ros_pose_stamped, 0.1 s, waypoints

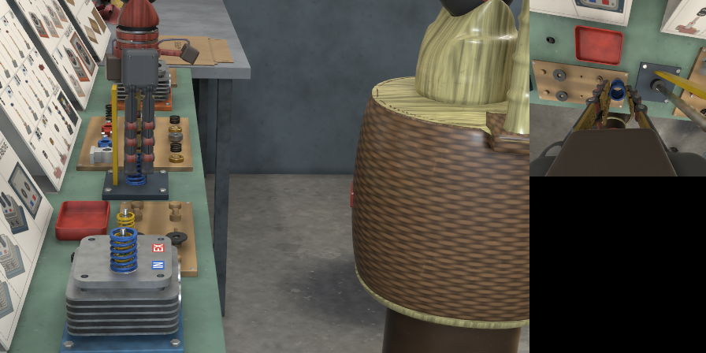R 545 154 95, 1 0 -100, 39 -92 0, 31. Camera 225 1397 534, 9 -94 -34, -99 -11 5
pose: {position: {x: 0.5447, y: 0.1536, z: 0.0950}, orientation: {x: -0.980, y: -0.197, z: -0.005, w: 0.000}}
gripper: {position: 0.0306}

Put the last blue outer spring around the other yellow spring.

pose: {position: {x: 0.5424, y: 0.1653, z: 0.1670}, orientation: {x: -0.981, y: -0.196, z: -0.004, w: -0.002}}
gripper: {position: 0.0268}
